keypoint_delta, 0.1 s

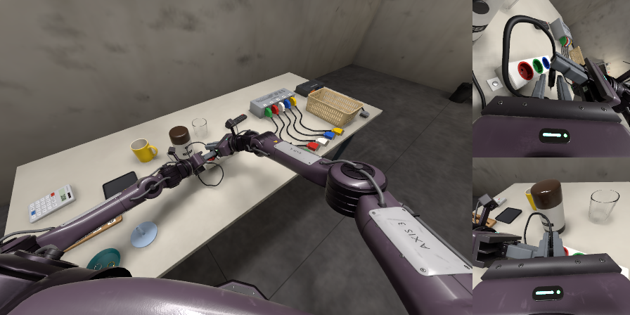R -120 507 528, -86 42 31, 39 12 91, 7. L -111 532 498, 58 29 76, 59 -79 -14, 22. Camera 632, 0 74 67, 100 0 0

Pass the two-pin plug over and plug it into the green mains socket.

R500500500502500505497499493 L504501505499500499499500499
